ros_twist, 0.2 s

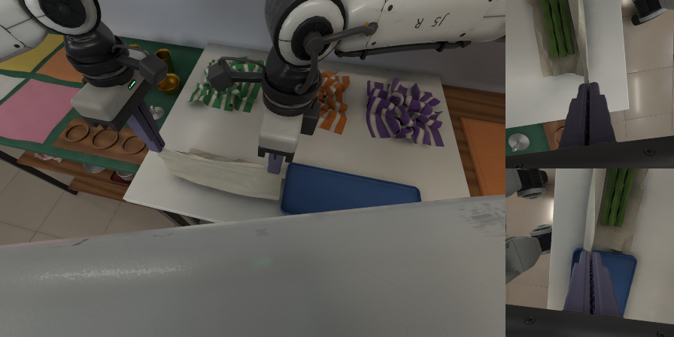R 330 -70 960, -4 1 -100, 94 -33 -4, 2. L 406 167 959, -4 2 -100, -94 33 4, 2. Base. Head -6 62. Camera 134 -7 1327, 47 -5 -88, -10 -99 0

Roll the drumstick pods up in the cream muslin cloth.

right_twist: {linear: {x: -0.108, y: 0.037, z: -0.044}, angular: {x: 0.06, y: 0.17, z: 0.00}}
right_gripper: {position: 0.003}
left_twist: {linear: {x: -0.106, y: 0.033, z: -0.044}, angular: {x: 0.06, y: 0.15, z: 0.00}}
left_gripper: {position: 0.000}
cmd_vel: {linear: {x: 0.000, y: 0.000}, angular: {z: 0.00}}
head: {pan: 0.00, tilt: 0.00}
